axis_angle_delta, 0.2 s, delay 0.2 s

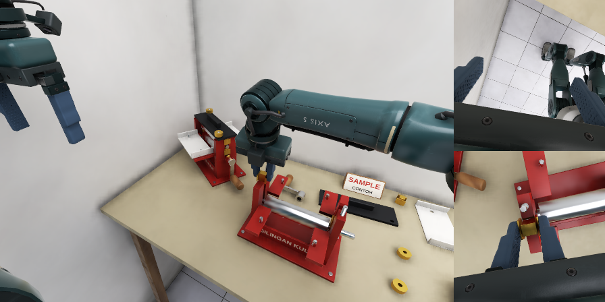R 537 84 187, 24 -5 -97, -19 -98 1, 24. L 299 387 377, 0 0 -100, 0 -100 0, 110. Base. Head 19 33. Camera 113 30 528, 79 28 -55, 33 -94 0

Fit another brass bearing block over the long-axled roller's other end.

right position: -0.1 0.0 -4.6; gripper: 0.1
base: 0.0 0.0 0.0
